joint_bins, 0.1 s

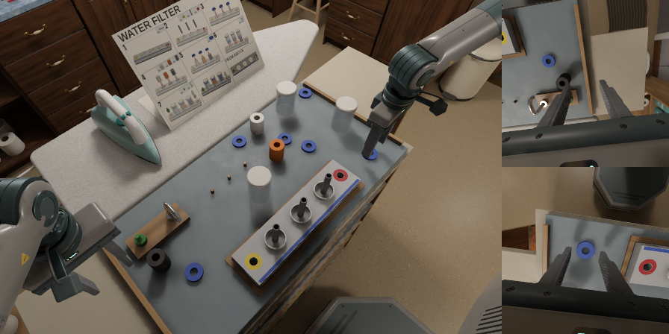R joints 102 59 -117 131 -97 73 -108, 450 -298 55, 0 0 -100, 1 100 0, 57. L joints 110 56 -111 100 -80 85 -138, 600 376 177, 0 0 -100, 0 100 0, 58. Torso joints 746. Base. Camera 304 285 738, 41 -37 -83, -70 -71 -3

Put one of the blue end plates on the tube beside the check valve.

124 127 127 127 124 126 129 115 128 128 128 128 128 128 128 116 128 128 128 128
